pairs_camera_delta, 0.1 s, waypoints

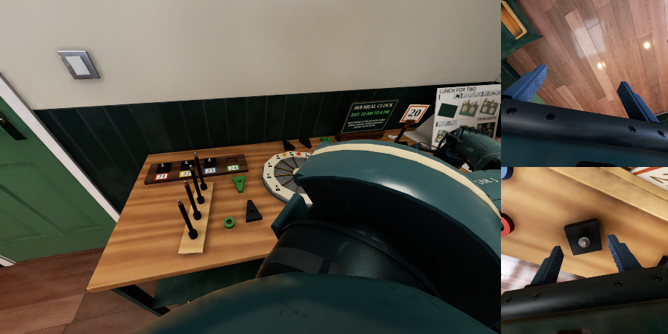R 606 81 612, -1 76 65, 71 -45 54, 70. L -473 394 -31, -1 77 64, -50 55 -66, 110. Base. Head -53 40. Camera 502, 0 -77 -64

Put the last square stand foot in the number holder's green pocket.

R: position x=+0 y=+20 z=+17 rotation rx=+0.1 ry=+0.0 rz=+0.0 | L: position x=+0 y=+0 z=+0 rotation rx=+0.0 ry=+0.2 rz=-0.2 | base forward=+0 left=+0 turn_left=+0.0 | head pan=+0.4 tilt=+0.0
